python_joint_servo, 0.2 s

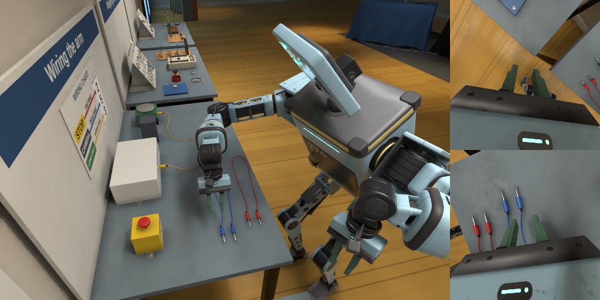R joints 107 32 -77 97 83 -73 -8, 555 -61 73, 12 38 -92, 95 -32 -1, 31. L joints 152 75 -103 133 -85 93 -111, 403 336 194, 20 5 -98, 20 -98 -1, 31. Torso joints 350. Base. Camera 812 513 818, -36 -71 -61, -88 47 -2
right.servo_j([1.871, 0.551, -1.352, 1.685, 1.446, -1.276, -0.144])
right.gripper.move(0.031)
left.servo_j([2.647, 1.309, -1.799, 2.320, -1.476, 1.624, -1.945])
left.gripper.move(0.031)
torso.move(0.350)
base.move(0.000, 0.000, 0.000)

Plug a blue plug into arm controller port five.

right.servo_j([1.869, 0.553, -1.351, 1.682, 1.447, -1.274, -0.149])
left.servo_j([2.645, 1.301, -1.800, 2.316, -1.476, 1.625, -1.941])
base.move(-0.008, 0.011, 0.043)
